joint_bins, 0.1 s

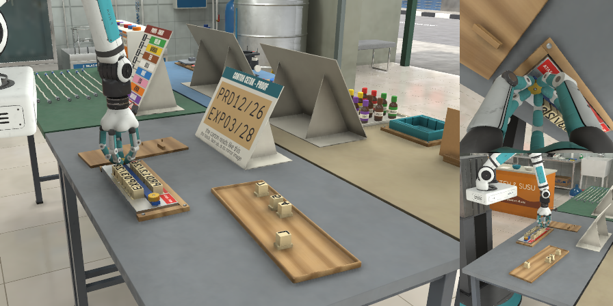R joints -43 42 122 0 17 132, 367 286 42, 0 0 -100, 1 -100 0, 19, tips 0 -19 145, 16 -6 145, 12 11 145, -7 16 145, -19 -3 145. Torso joints 766. Base. Camera 197 -1053 530, 33 88 -34, 94 -34 0

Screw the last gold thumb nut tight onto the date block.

128 127 129 125 127 135 7 128 128 129 129 129 129 128 128 128 127 128 129 128 127 129 128 128 128 128
